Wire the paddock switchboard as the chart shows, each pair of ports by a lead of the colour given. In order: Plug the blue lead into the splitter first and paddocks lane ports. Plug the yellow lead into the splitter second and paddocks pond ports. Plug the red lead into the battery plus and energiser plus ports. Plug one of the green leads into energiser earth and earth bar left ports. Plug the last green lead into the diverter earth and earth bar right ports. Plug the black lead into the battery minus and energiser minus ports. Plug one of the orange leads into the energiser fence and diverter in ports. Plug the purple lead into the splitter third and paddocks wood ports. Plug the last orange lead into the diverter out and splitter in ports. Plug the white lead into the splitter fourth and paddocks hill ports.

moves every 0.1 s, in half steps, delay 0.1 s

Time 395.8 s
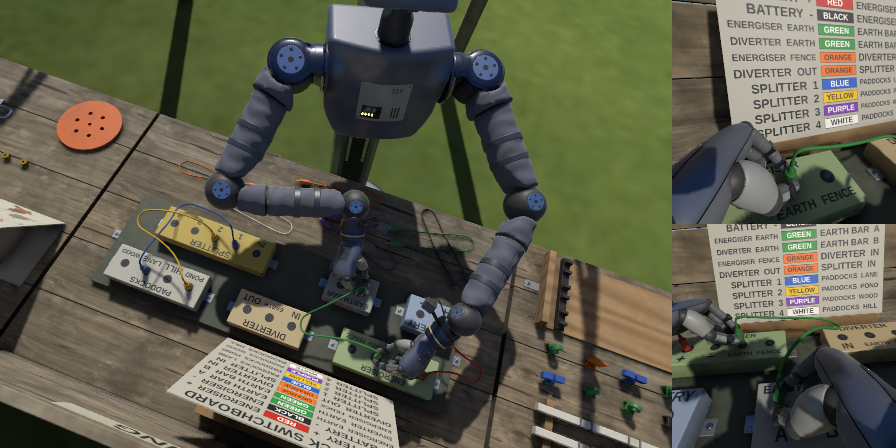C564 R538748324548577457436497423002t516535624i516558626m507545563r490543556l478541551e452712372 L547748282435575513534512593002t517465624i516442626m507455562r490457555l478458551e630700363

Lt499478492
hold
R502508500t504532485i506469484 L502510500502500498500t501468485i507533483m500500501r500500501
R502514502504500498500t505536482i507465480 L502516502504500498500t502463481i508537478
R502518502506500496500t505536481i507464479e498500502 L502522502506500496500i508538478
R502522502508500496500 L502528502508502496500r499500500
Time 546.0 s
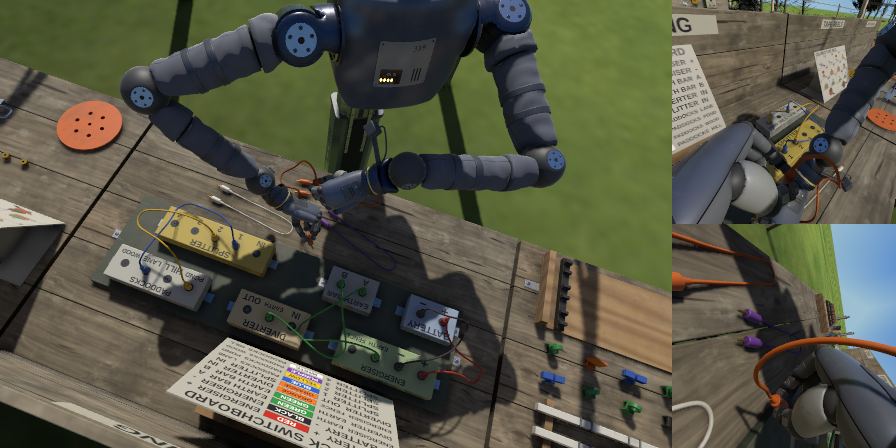C564 R504758364512583446598497517001t510535624i516557626m506546562r490543556l478542551e417664401 L506696369456574551576501564003t515467624i516443625m507455563r490457556l478458551e625671371

R506530508t506523492i504478491
R502510504500500502500t506516495i503484494
Rt505513496i502488496
Rt505513496
hold
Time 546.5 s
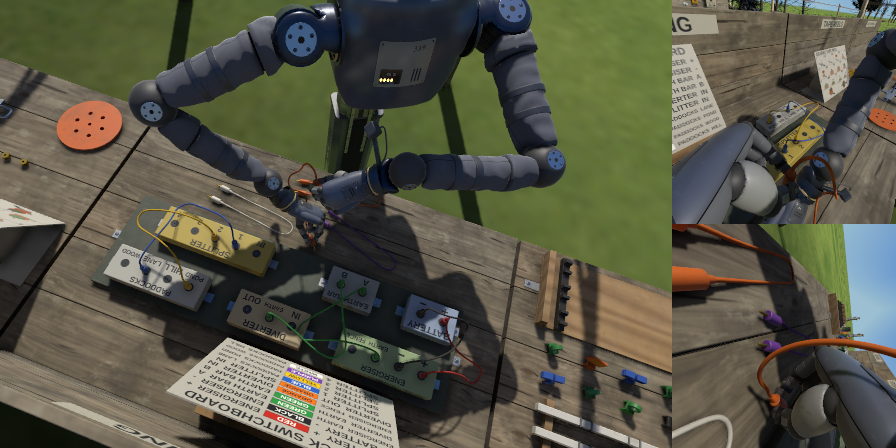C564 R506763365509583445598501518002t512534624i516558626m506546562r490543556l478542551e419669398 L506696369456574551576501564003t515467624i516443625m507455563r490457556l478458551e625671371

hold
Rt501507498i501493498 L500500500
Rt499500500i501500500
Rt499499500i500501500
Rt500498500i500503500
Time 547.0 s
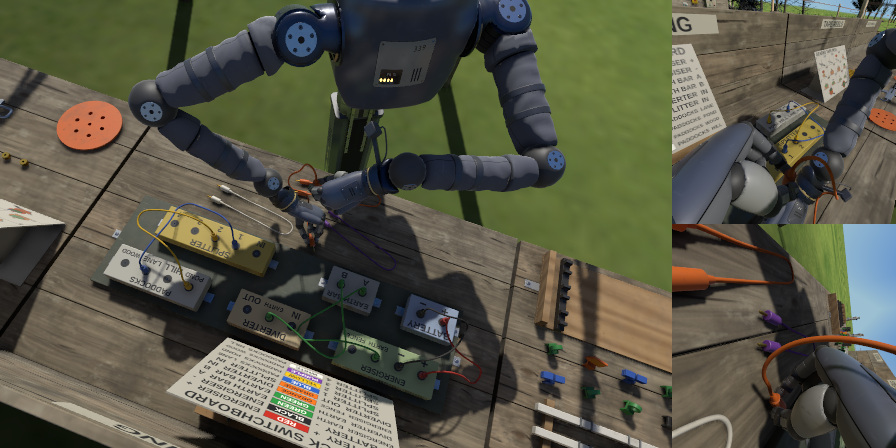C564 R506763365509583445598501518004t512533625i516559627m506546562r490543556l478542551e419669398 L506696369456574551576501564003t515467624i516443625m507455563r490457556l478458551e625671371

Rt500496500i499503500
Rt501493500i499509499m500500502r500499502l500499501
Rt502492500i499509499m500498506r500500504l501498505
Rt502496500i499506499m500499504r500499505l500499504
Rt502499500m500499507r500497505l501498504
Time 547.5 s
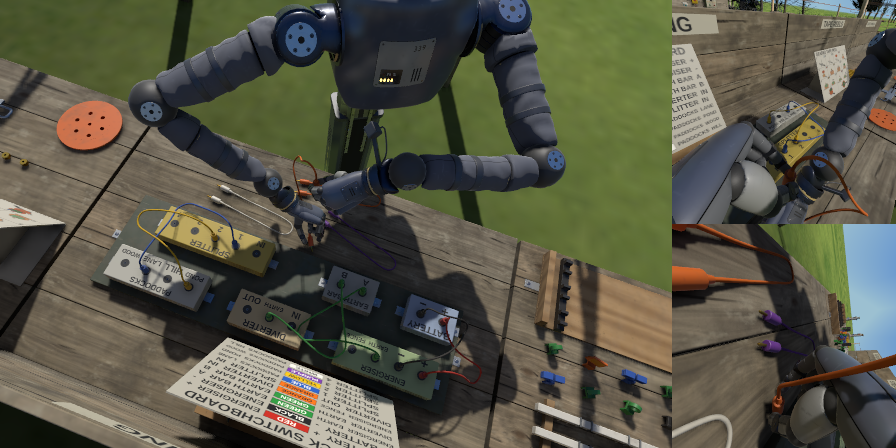C564 R505763365509583445598501518016t513525625i515568626m506544566r490543559l478540553e419669398 L506696369456574551576501564003t515467624i516443625m507455563r490457556l478458551e625671371

Rm500501504r500497504l501499504
R500490500m500501504r500498503l501499504
R500472500m500500502r500500502
R500446500m500500502r500500502
R500424500l500500501
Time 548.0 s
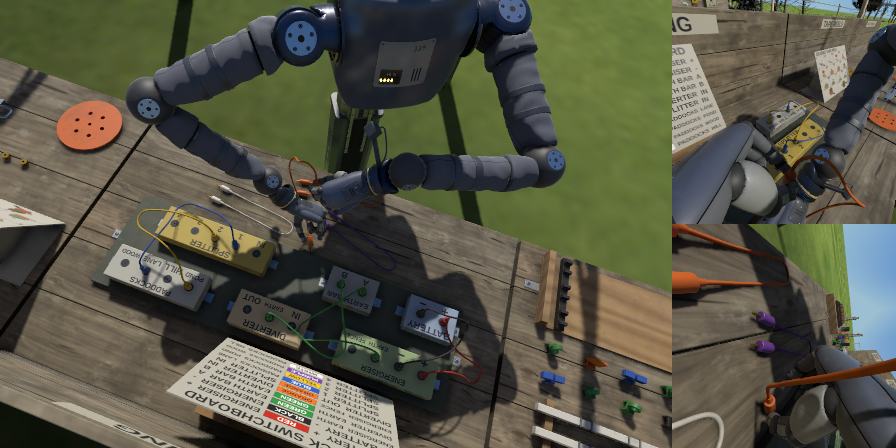C564 R505759365509583445598501518017t515525625i515569626m506544572r490540564l479539559e419667398 L506696369456574551576501564003t515467624i516443625m507455563r490457556l478458551e625671371

R502432500500500498500m500500502r500500501
R502466502
hold
hold
hold
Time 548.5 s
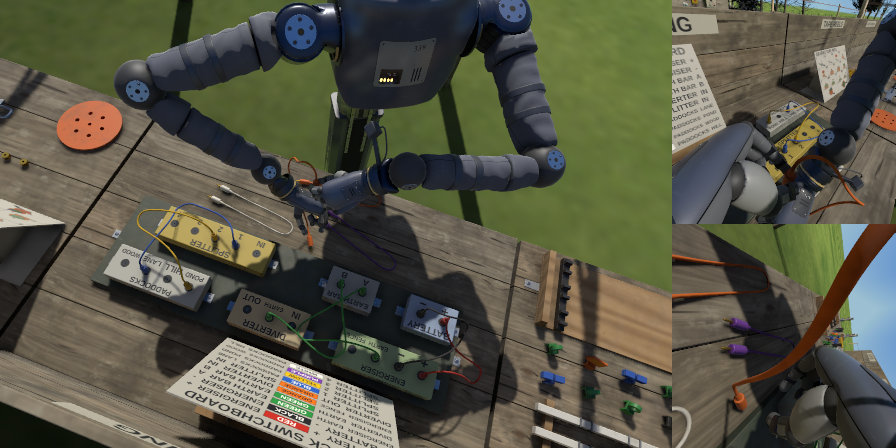C564 R506748365510583445598500517016t515525625i515569626m506544574r490540566l478539559e416659400 L506696369456574551576501564003t515467624i516443625m507455563r490457556l478458551e625671371

hold
hold
hold
R498480498504500502500 L500472504
R494462498508500502500 L502448506
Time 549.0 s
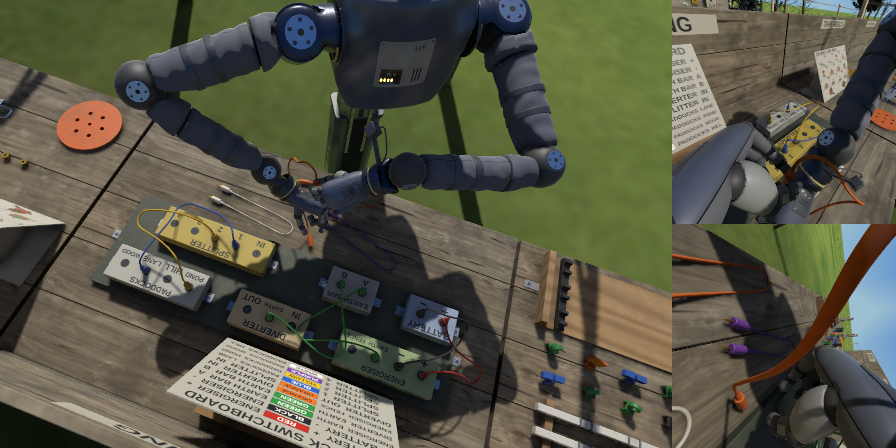C564 R506748365510583446598500517016t515525625i515569626m506544574r490540566l478539559e416659400 L506696369456574551576501564003t515467624i516443625m507455563r490457556l478458551e625671371

R492464500512500503500 L502446508
R492474502516500503500 L501460512
R494476500520500503500e498472490 L501464512
R492478498522500505500 L502466510
R492480498524500505500 L501468512
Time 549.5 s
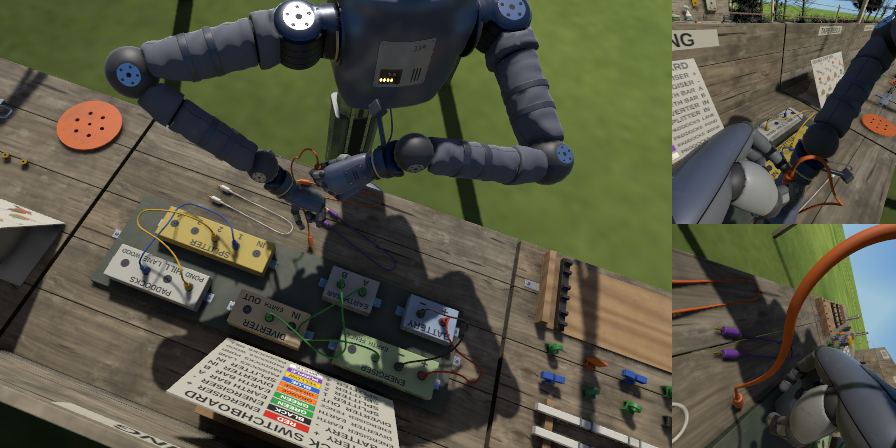C564 R503740365507590457598500518016t515525625i515569626m506544574r490540566l478539559e415651400 L506683371456574551576501565003t515467624i516443625m507455563r490457556l478458551e625665369

R492484500526500505500 L501470516500500500500
R490486500530500505500 L499470518
R490488498534500505500e509494482 L499470518
R492490496538500506500e509500476 L501474518e502476496
R494494496538500506500e511504466 L501478516e502480498
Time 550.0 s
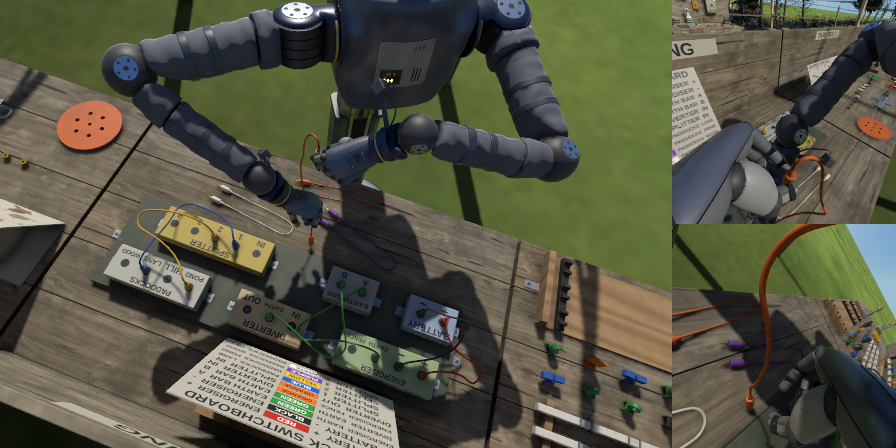C564 R500737366502599483598501518016t515525625i515569626m506544574r490540566l478539559e416646397 L506675376456574551576501565003t515467624i516443625m507455563r490457556l478458551e625660368

R496496496538500506500 L501480516
R496500494538500508500e520504459 L501482514
R498502494538502508500 L501484514
R500502494536502508500e524518461 L499486512
R500504492536500506500 L500488510
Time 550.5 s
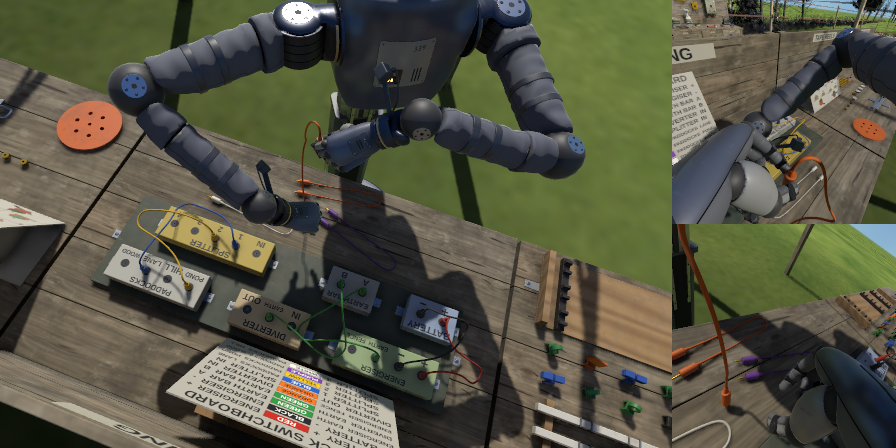C564 R499736365496598518598500518016t515525625i515569626m506544574r490540566l478539559e421648387 L507670380456574551576501565003t515467624i516443625m507455563r490457556l478458551e625656368

R502506492538500506500 L500490510
R504508490536500508500 L500492508
R506510490536500508500 L500492506
R508510490536500508500 L500494504
R510510490532500505500
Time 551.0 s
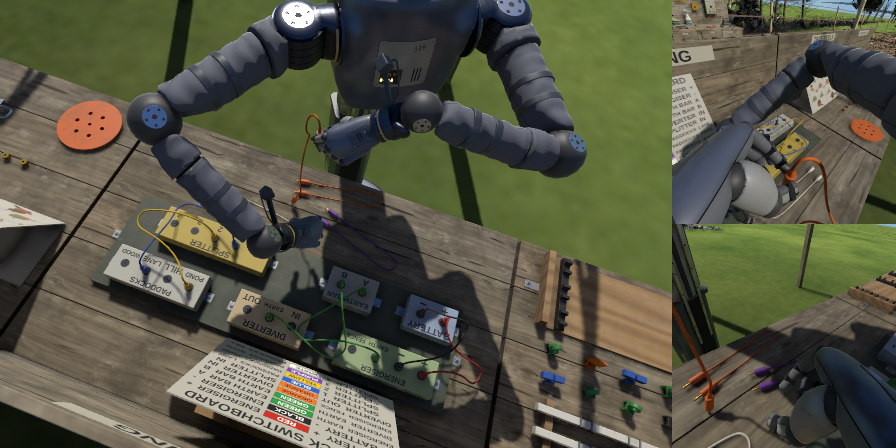C564 R500738364491586551598500518016t515525625i515569626m506544574r490540566l478539559e430652374 L506668382456574551576501565003t515467624i516443625m507455563r490457556l478458551e624654367

R508510492526500505500 L498502502
R506510494520500505500 L498504502
R506508496512500503500 L498504500502500500500
L500502500
hold
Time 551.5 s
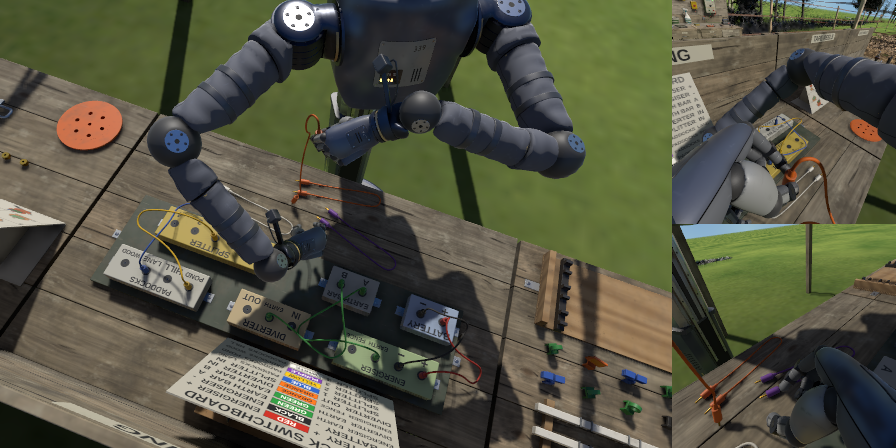C564 R502740363488574566598500518016t515525625i515569626m506544574r490540566l478539559e438658366 L506668382456574551576500565003t515467624i516443625m507455563r490457556l478458551e624655367

R500500502500500500500
hold
R498506510500500504500
R495514526498500510500
R494522546497500516500
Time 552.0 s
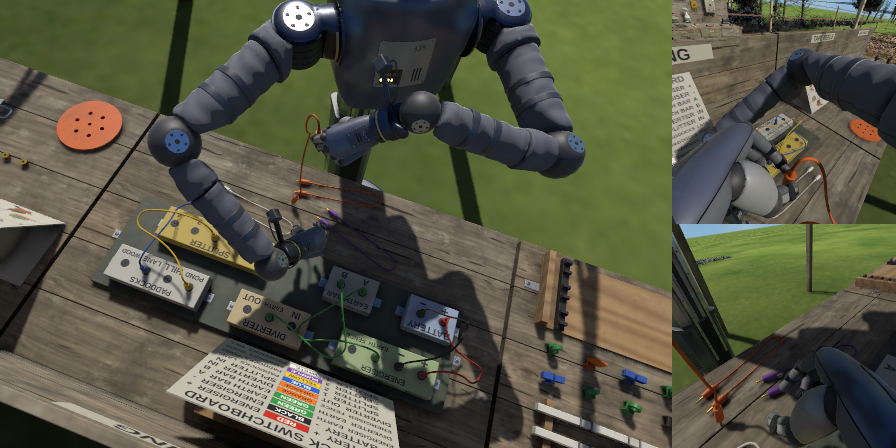C564 R501741365486574566598502518016t515525625i515569626m506544574r490540566l478539559e438658366 L506668382456574551576500565003t515467624i516443625m507455563r490457556l478458551e624655367

R491528560495500520500
R489534568495500524500
R487536570495500526500e490506512
R487536566495500528500e492514512
R490536558495500526500e496522510
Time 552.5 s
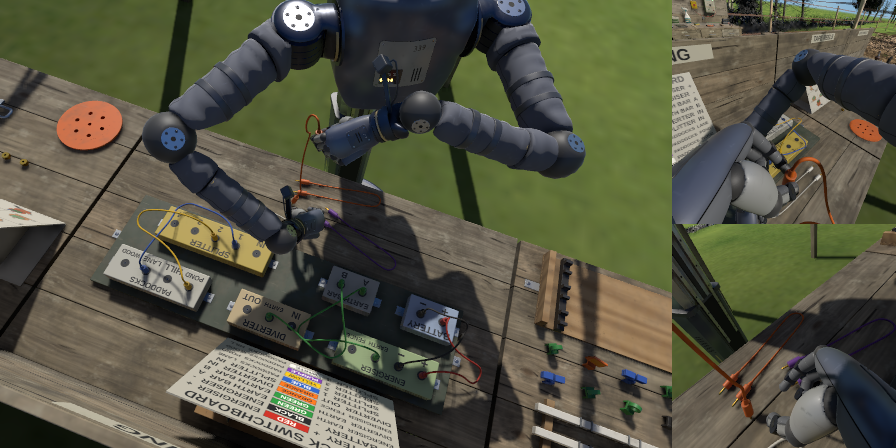C564 R498749381471572563596524518016t515525625i515569626m506544574r490540566l478539559e436658369 L506668382456574551576500565003t515467624i516443625m507455563r490457556l478458551e624655367

R490530546495500520500 L500500500
R491524534497500512500
R489522524
R487522519
R489520518e491514514
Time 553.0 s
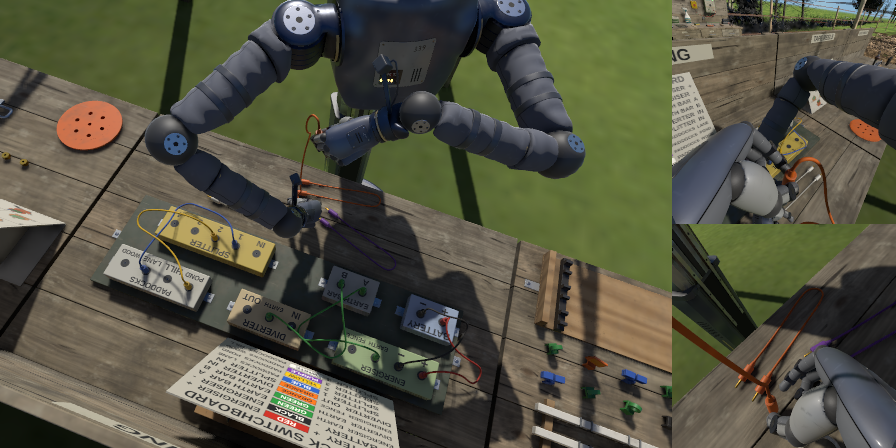C564 R495757391462569561592536517016t515525625i515569626m506544574r490540566l478539559e435662370 L506668382456574551576500565003t515467624i516443625m507455563r490457556l478458551e624655367

R491514514e491516516
R496508508e493512512
hold
R500500500
hold
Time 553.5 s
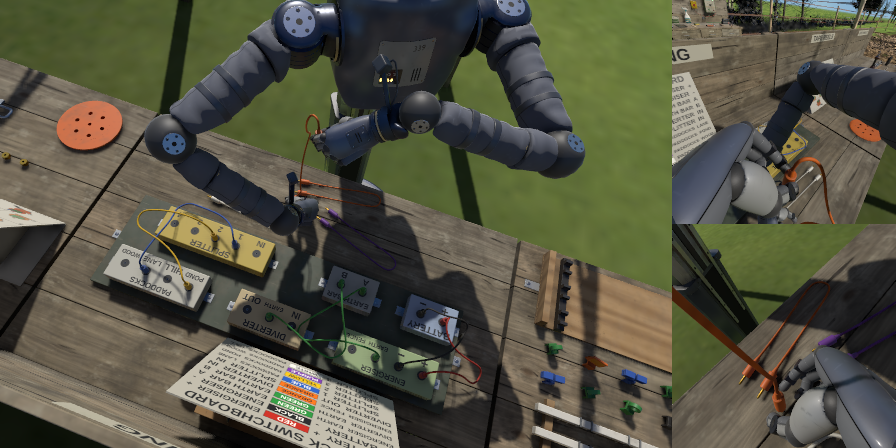C564 R493759394462569561592536517016t515525625i515569626m506544574r490540566l478539559e433665373 L506668382456574551576500565003t515467624i516443625m507455563r490457556l478458551e624655367

hold
Rt500506500i500494500
hold
Rt500506500i500494500
Rt500505500i500494500
Rt500505500i501494500
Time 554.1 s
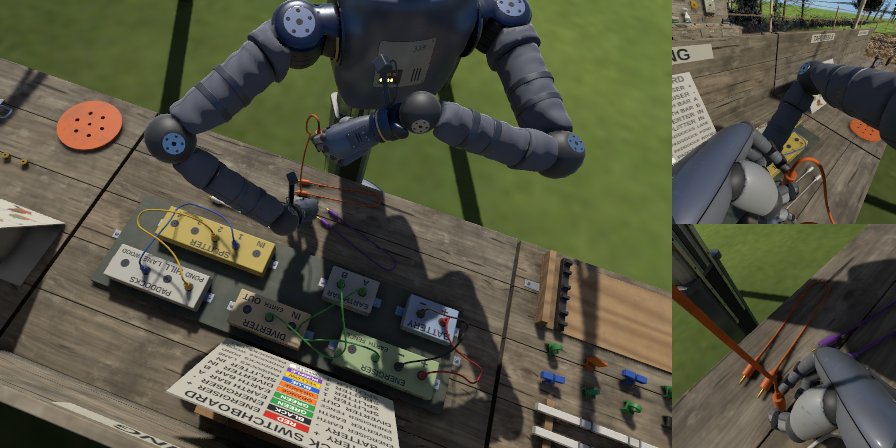C564 R493759394462569561592536517008t515531625i515564626m506544574r490540566l478539559e433665373 L506668382456574551576500565003t515467624i516443625m507455563r490457556l478458551e624655367

Rt500505500i501494500
Rt501504499i501495499
Rt501513495i502487495m500499498r500501498l500501498
Rt502521492i503479491m500500497r500500497l501500497
Rt502523490i504478490m500500497r500500497l501501497
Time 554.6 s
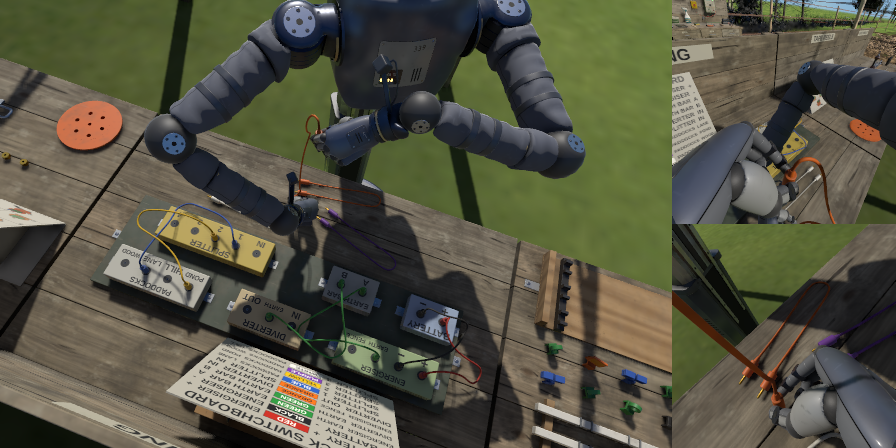C564 R493759394462569561592536517003t515534625i516559626m506544574r490540565l478539559e433665373 L506668382456574551576500565003t515467624i516443625m507455563r490457556l478458551e624655367

R500496500t502523491i504478491m500500497r500500497l501501497
R500490500m500500497r500500497
R500482500i504478490m500500497r500500497l500500498
R502474500t504522492m500500497r500501497l500500498
R502478500
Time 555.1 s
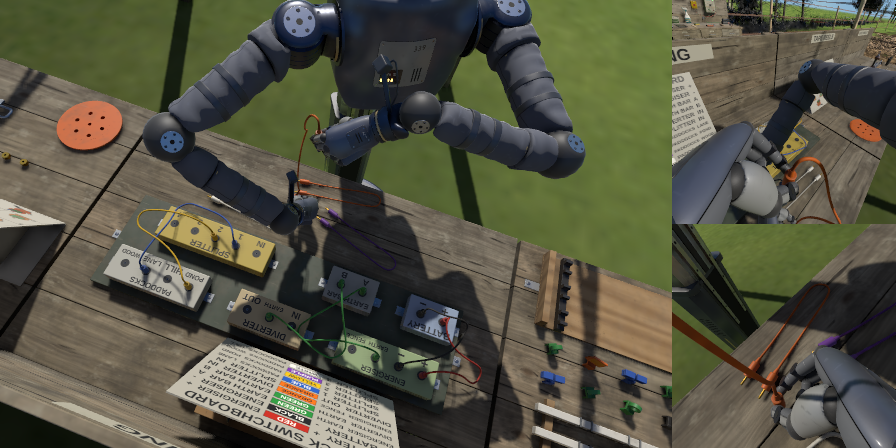C564 R493757394462569561592536517001t513535624i517559626m507544569r490540560l479540555e432664374 L506668382456574551576500565003t515467624i516443625m507455563r490457556l478458551e624655367

R500490502m500500497r500501498l500501498
hold
Rt504524491i504479491m500500497r500501498l500501498
R500500500
hold
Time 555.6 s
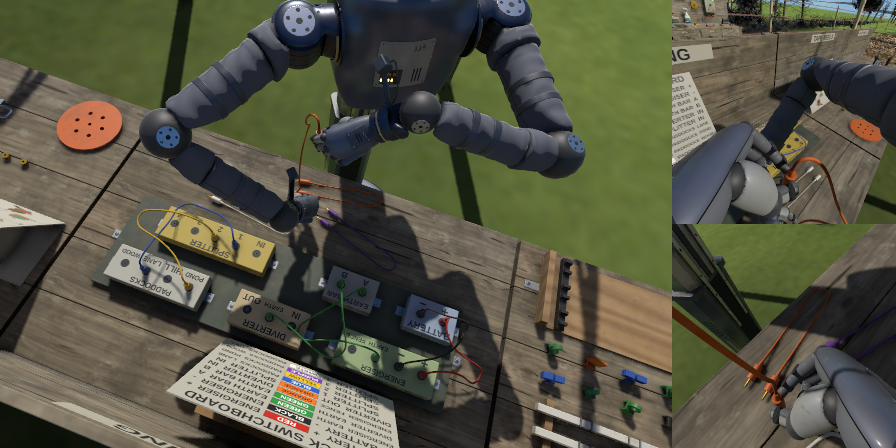C564 R493754394462569561592536517002t515534624i516558625m507544565r490541557l478541552e431663374 L506668382456574551576500565003t515467624i516443625m507455563r490457556l478458551e624655367

Rt504523491m500501499r499501499
R502494498 L502496498
R504474492498504500500 L505482488500500498500
R509454484496512500500 L507472474502498498500
R511446470496522498500 L512478454502490498500
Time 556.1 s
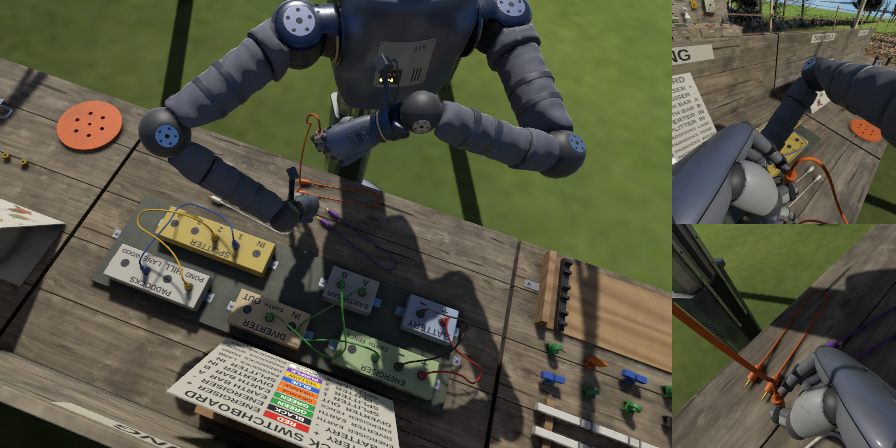C564 R493752393462570561592536516002t515534624i516558625m507545563r490542556l478541551e431662375 L506667381457574551576500565003t515467624i516443625m507455563r490457556l478458551e624654367

R516448459496532496500 L519492439504482496500
R518454453494536496500 L523506431506476496500
R516460451494536496500 L523516429504474498500
R514466449494536494500e483478521 L523524429504476498500e520500507
R512470446494536494500 L523528429504476498500
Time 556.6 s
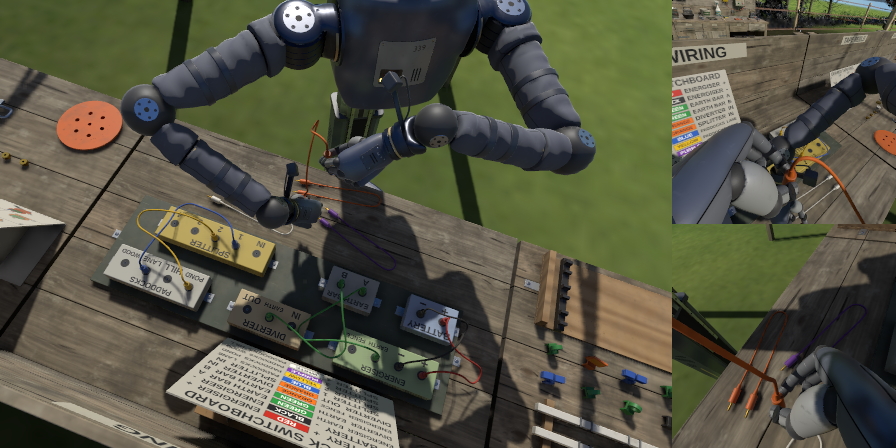C564 R498739382483574565594533488002t515534624i516558625m507545563r489542556l478541551e424655383 L511666365450573546565495576003t515467624i516443625m507455563r490457556l478458551e628653368

R512472446494536496500 L523532429504474498500
R510476446494536496500 L523538429502474498500
R508480444494536496500 L521542431502474500500
R508482444494536496500 L521542433502474500500
R506484444494536496500 L521546433502472500500
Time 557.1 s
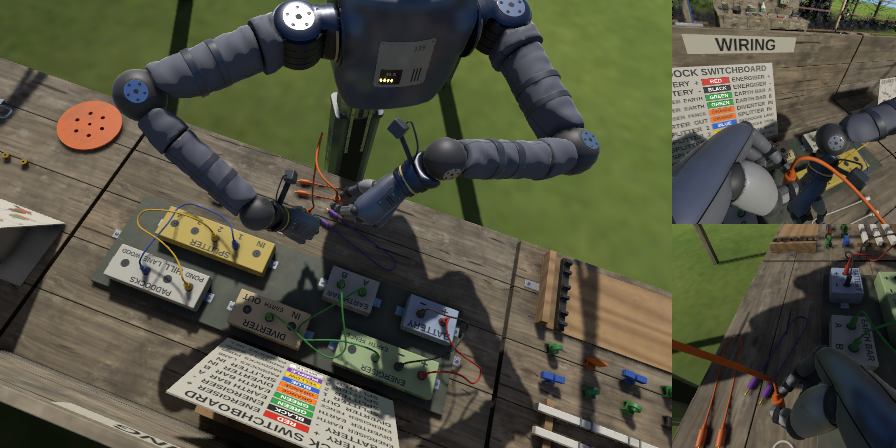C564 R502732367508577563585527455002t515534624i516558625m507545563r489542556l478541551e420652388 L516675345441572536545492589003t515467624i516443625m507455563r490457556l478458551e632656370

R504486444494536496500 L521548433502472500500
R502488442494536496500 L521550435500472500500e500520504
R501490440494536496500 L521554437500472500500e498522504
R499492440494536496500 L521556439500472502500e498528506
R497496440494536496500 L521560439500470502500
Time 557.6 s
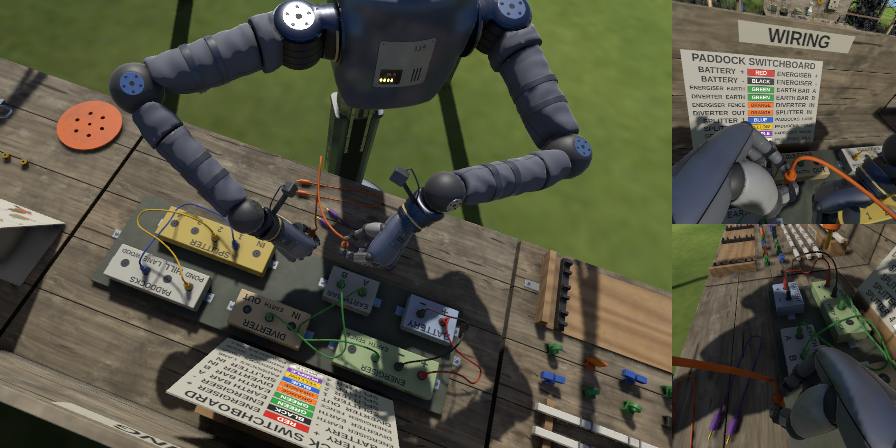C564 R504729351531580552566521428002t515534624i516558625m507545563r489542556l478541551e419651390 L522688326434572521521490597003t515467624i516443625m507455563r490457556l478458551e633662371

R495498436494536496500 L519562439498470500500
R493502436494536496500 L517566439496470500500
R491504434494536494500 L517570441496468502500
R487508429492536494500 L519574441496466502500
R483512425492534494500e511500480 L518578443494464500500e465554513
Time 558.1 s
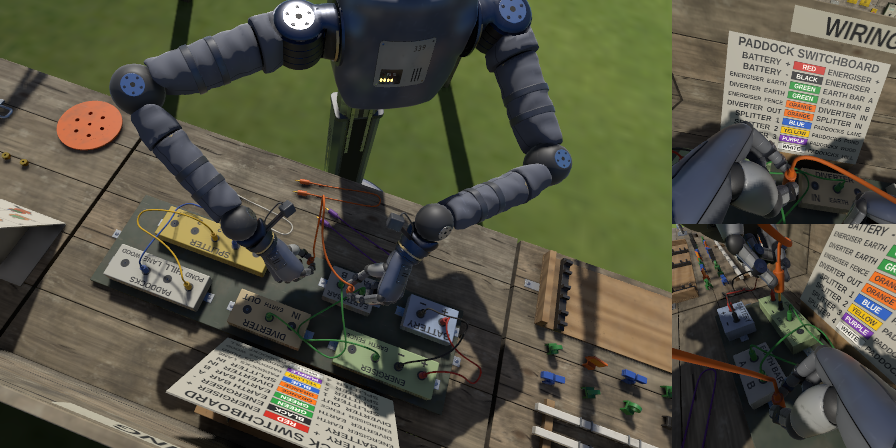C564 R503729333549580534539515409002t515534624i516558625m507545563r489542556l478541551e420651389 L526706309430571501494492599003t515467624i516443625m507455563r490457556l478458551e629673373

R481518425492530492500 L514584445494464500500e457556514
R475524423492520490500 L514588449492464500500e449560518
R471530423492512490500 L512588452490464500500e441560522
R469536429492506490500 L508584460490466498500e437552521
R473538439494502492500 L505576470492470498500e439540519
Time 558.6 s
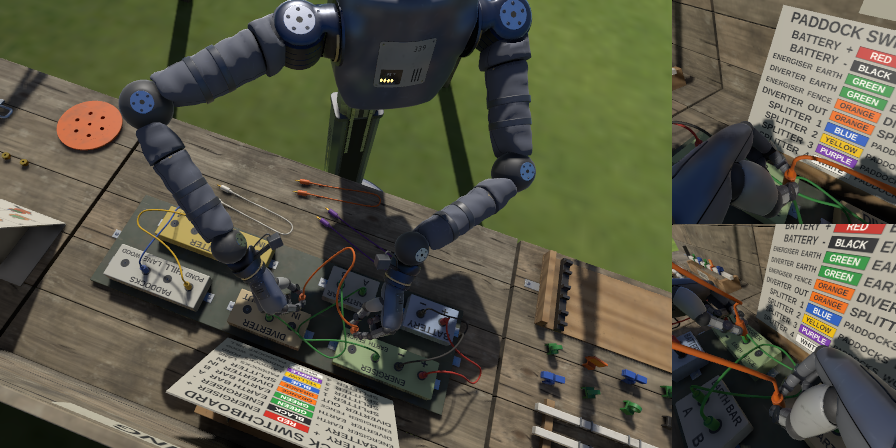C564 R498734311562577516518506402002t515534624i516558625m507545563r489542556l478541551e423657384 L531729293434570474462498592003t515467624i516443625m507455563r490457556l478458551e617688378

R478540457496500494500 L505558482494482498500e458518508
R485534473498500494500 L502538490494494498500e478500499
R495520488 L504518494
Lt502477492i504523490
hold
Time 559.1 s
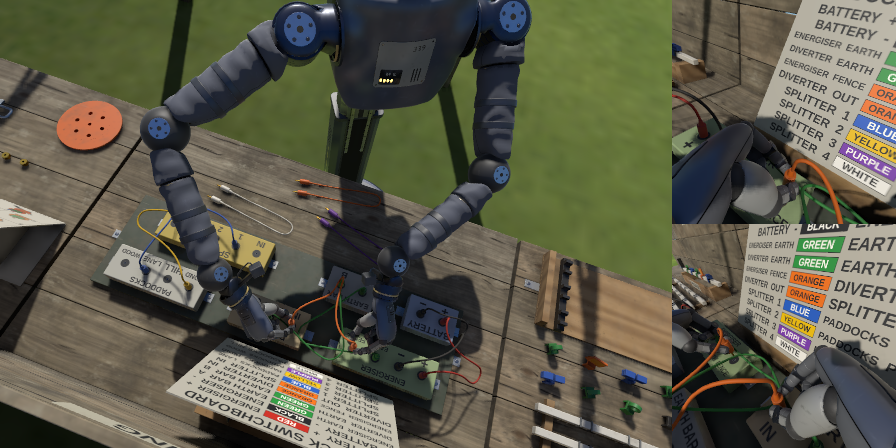C564 R493743301567573514518503402002t515534624i516558625m507545563r489542556l478541551e429669381 L532743287439570462450503586003t515467624i516443625m507455563r490457556l478458551e608693380

hold
R498506500504500502500 L500502500508500502500
R498510500506500504500 L502506500516500505500
R500512500504500504500 L502510500
R502512500 L502512500504500500500
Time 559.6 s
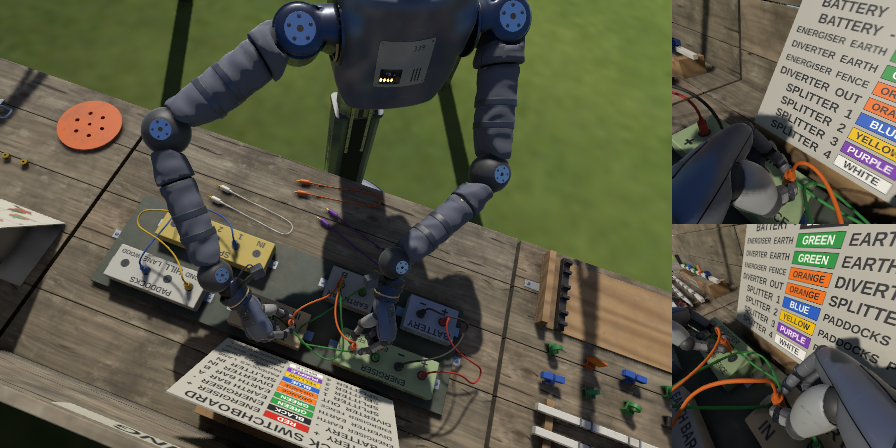C564 R492744301566574516518505402002t515534624i516558625m507545563r489542556l478541551e429669380 L532743288438571466450498586002t514466624i516443626m507455563r490457556l478458551e608692379

R502512502 L500512500
R500510502t502523491i504478490r500501500 L500512500
R500512500 L500512502
R500512500e504516504 L500512502
R500514502e504518504 L500514500
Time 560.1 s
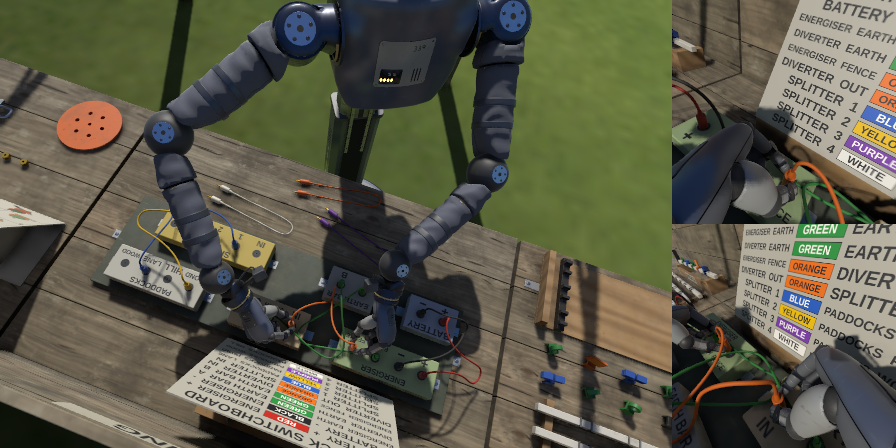C564 R493747301565574516518506402002t515534624i516558625m507545563r490543556l478541551e430671380 L532746288438571467450496586002t514466624i517443626m507455563r490457556l478458551e606693379

R500516502e504514502 L500516500
R500512502e502510502
hold
hold
R498514504504500500500t503528488i505474488 L500516500504500502500t504473489i504527487
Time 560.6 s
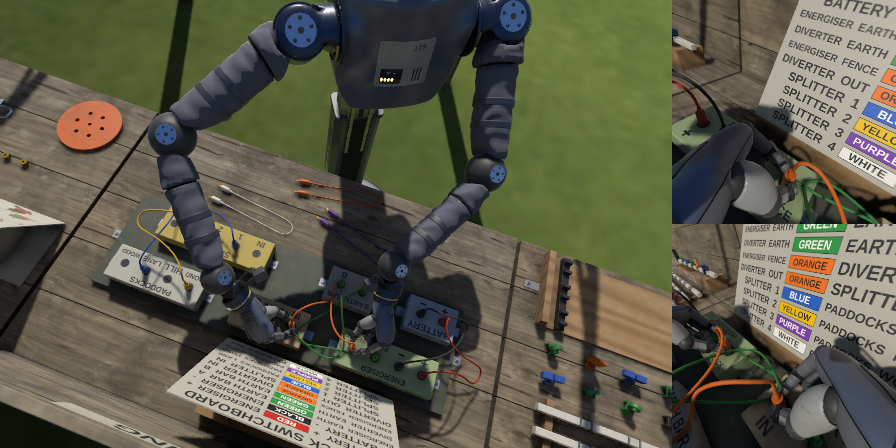C564 R493748301565574516518505402002t515534624i516558625m507545563r490543556l478541551e431673380 L532747288438571467450497586002t514466624i517443626m507455563r490457556l478458551e605693380

R498520504508500502500t504536482i507466481 L500522502508500504500t506464482i507536479
R500526504510500502500t505538481i508465480 L500526502508500504500t506463481i507537478
R498530504508500502500i507464479 L498530502508498502500t506463481
R498530506508498502500t505538480 L498534502508498502500
R498532506 L498534504508500502500
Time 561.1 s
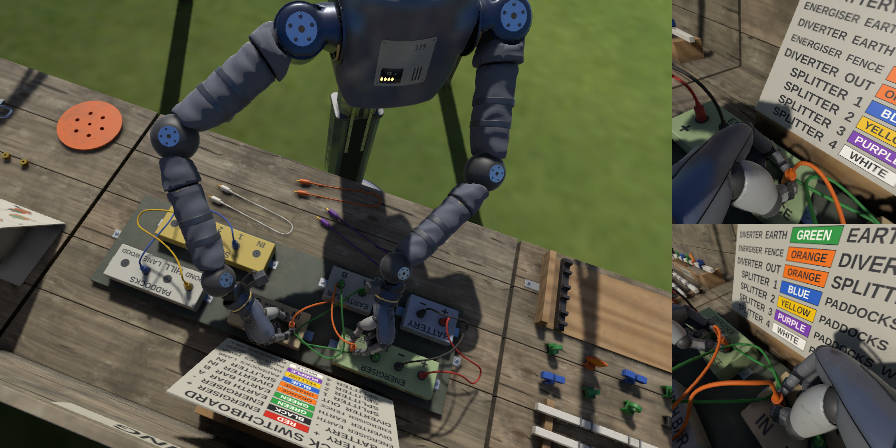C564 R493750301565574518517510402002t515535624i516557625m507545563r490543556l478541551e432674379 L532749288436570469450493586001t514465624i517443626m507455563r490457556l478458551e604693380

R498532506506498500500 L498534504508500502500
R500530508504500500500 L498536504508500500500
R500520506498500500500 L498536504
R500512506492498500500 L498534504
R500512504492498498500 L498522502500500494500e500502502
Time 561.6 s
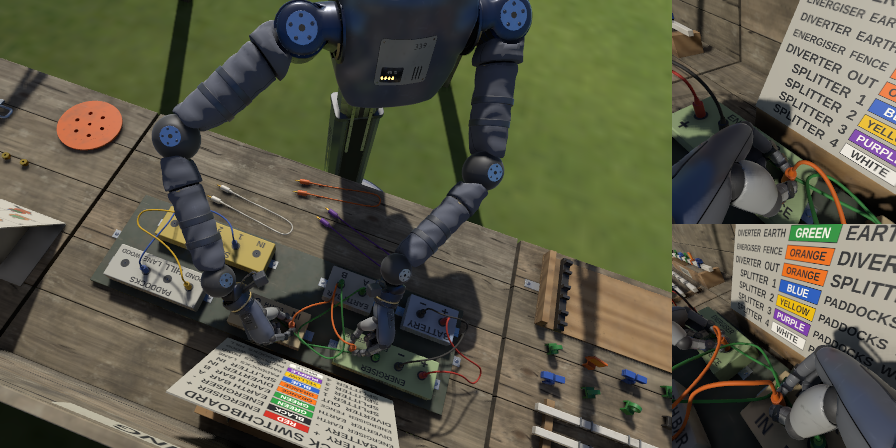C564 R493750301565574518517509402001t516535624i517558625m507545563r490543556l478541551e432674379 L532750288435570470450490586001t515464624i517442626m507455563r490457556l478458551e604693380

L498508502492500492500e504504502
L500506502492498494500
hold
R498512504 L500508500502500500500i508539477
hold
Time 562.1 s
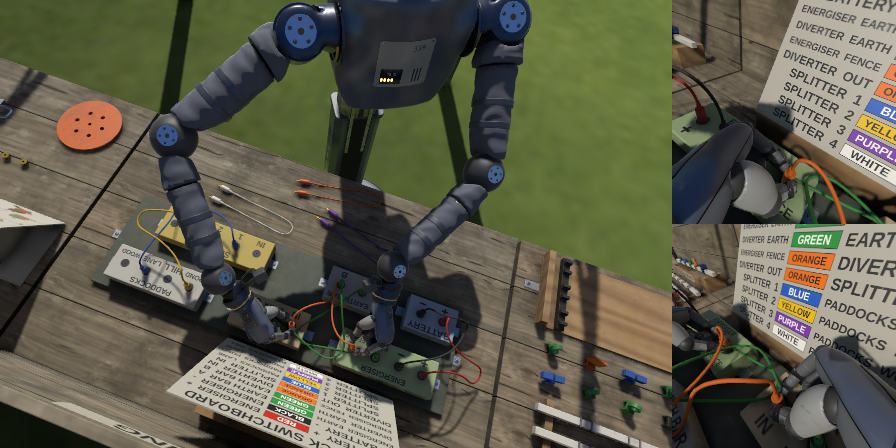C564 R493750301565574515517506402001t516535624i517558625m507545563r490543556l478541551e431675381 L532749288438571466449497586001t514464624i516442626m507455563r490457556l478458551e605694380

hold
R498512504504500500500
R498514504508500502500
R498520504508498502500
R498526506508498500500
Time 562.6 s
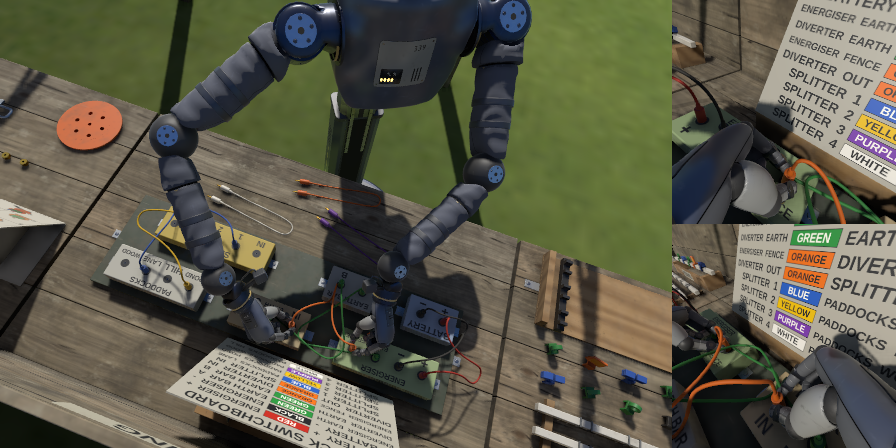C564 R493750301565574517517508402001t516535624i517558625m507545563r490543556l478541551e431674380 L532749288438571467450497586001t514464624i516442626m507455563r490457556l478458551e604694380

R498530506
R500534508506500502500
R500534508506500502500
R500534510
R498534510
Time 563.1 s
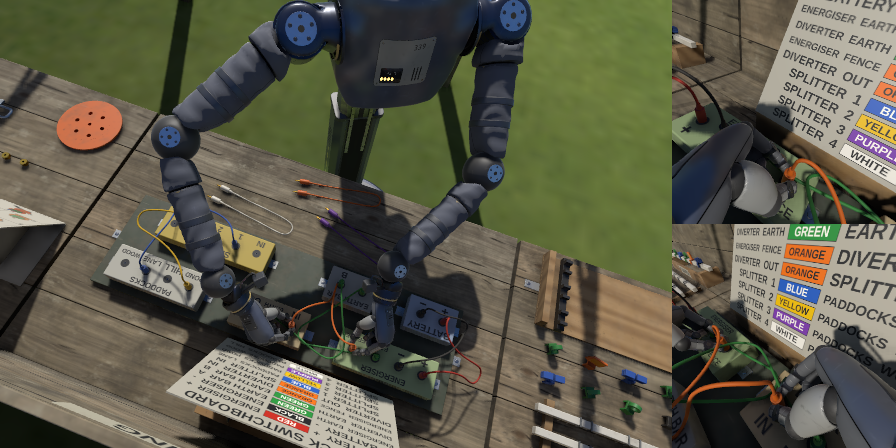C564 R493750301565574519516511402002t517534624i517557625m507545563r490543556l478541551e432674379 L532749288438571467450497586001t514464623i516442626m507455563r490457556l478458551e604694380

R498534508
R500534508504498502500
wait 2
R502532508502498502500
R500524508496498500500
R500516508490498500500
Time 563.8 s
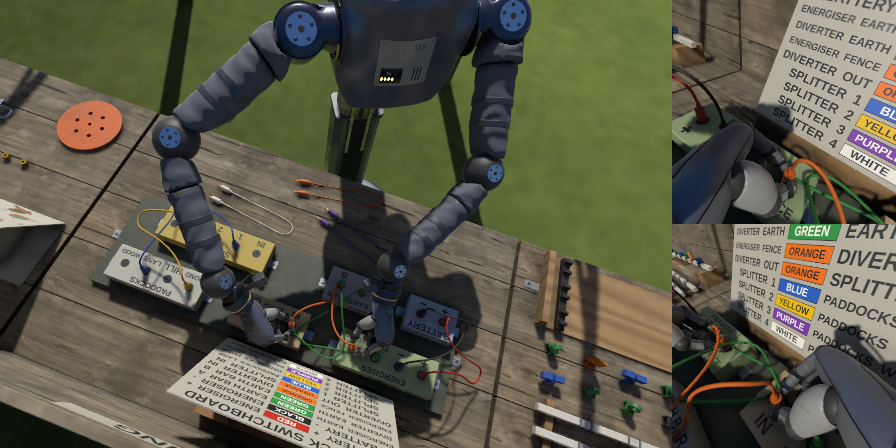C564 R493750300565574519517510402002t517534624i517557625m507545563r490543556l478541551e432674379 L532749288438571467450497586001t514464623i516442626m507455563r490457556l478458551e604694380

R500514506
hold
R500516504500500500500
hold
hold
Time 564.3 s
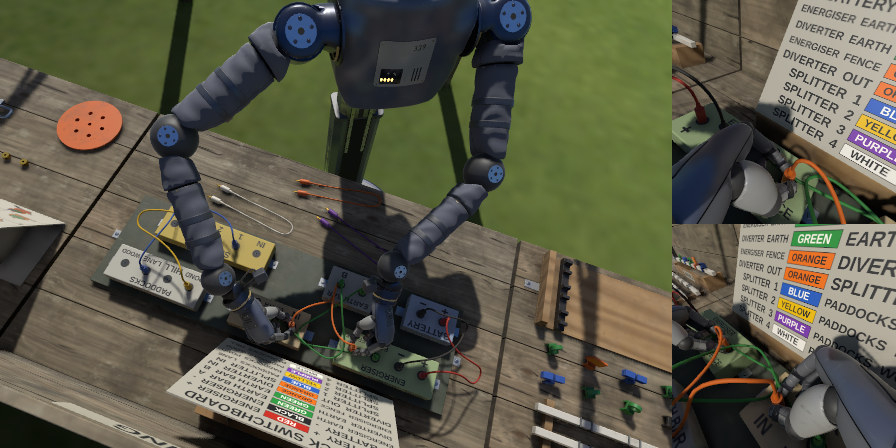C564 R493750301565574516517506402002t516535624i517557625m507545563r490543556l478541551e431675380 L532749288438571467450497586001t514464623i516442626m507455563r490457556l478458551e605694380

Lt506464482
Rt502528487i504474487m500500502r500499502l500499501 Lt504474488i505529485m500500503r500500502l501501501
Rt500508497i501494497m500499503r501496504l501499503 Lt502494498i501508496m500501506r500501504l501502505
Rt499492500i499509500m499499509r500498508l501498507 Lt501509500i499492499m500502507r500501506l500501505
Rt499490500i498512500m500499505r500499507 Lt501511501i498490499m499501509r500501504l500501504
Rt498489500i498512501m500500503 Lt501512501i498489500m499500507
Rt497491500i498511501m500500502r500500502l500500502 Lt500506501i498491500m499499504r500500502l500500502
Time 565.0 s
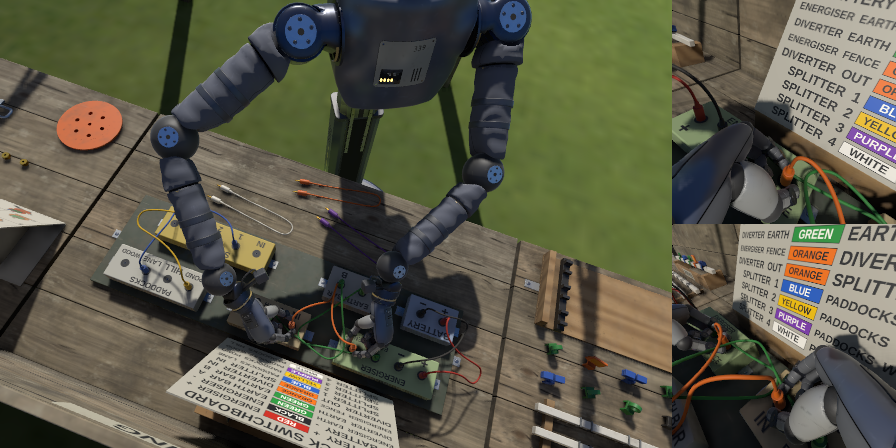C564 R493751301565575516517506402011t517528624i516564624m506544570r490540564l479539558e431675381 L532750288438571467450496587011t515472624i516435625m506457572r490459562l478460556e604694380

Rr500500502l500500502 Lt500501500i499493500m500499501
Rt497496500i498509501m500500502r500500501 Li499495500r500500502
Rt497498500m500500502 Lr500500502l501500501
Rt499508499i500497500l500500499
Rt502522495i502483496m500500499r500500497l501500497 Lr500501501
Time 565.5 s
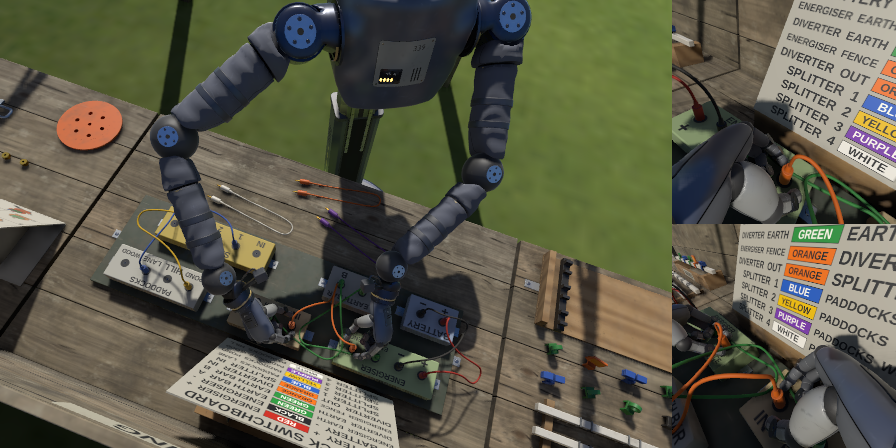C564 R493751301565575516517506402020t514521624i515569625m506544573r490540566l478539560e431675381 L531750289438571467450496587018t515475624i515429625m506456574r490459565l478460558e604694380

Rt504534489i504470489m500500497 Li499499500r500501501l500501501
Rt504531487i505471487r500500497l501501497
Rt499487503i499510502m500500502r500500502l500500502 Li498500500
R502500502t499484504i499513503m500500502r500500502l500500502 Ll501500500
R502482504504500502500t499483503i499514503m500500502l500499502 L508496498
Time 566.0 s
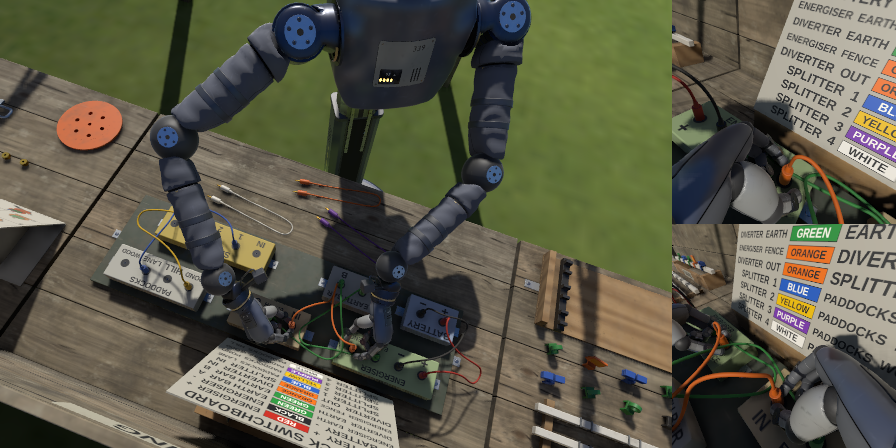C564 R492751301565575516517506402005t516533623i516562624m507544572r490540564l479539558e431676381 L531750288438571467450496587017t515475624i515430625m506456574r490460566l478461560e604694380

R502460504506502506500t499488501i499511502m500500502r500500501l500500501 L510490498i499500500
R510446508509504512500t500499500i500502500 L514476497
R519448519513506521500t500504499i500496499e489410478 L518460497
R525452527515508527500t500506499 L518454497i500499500
R527456531517508527500 L516458497498500500500
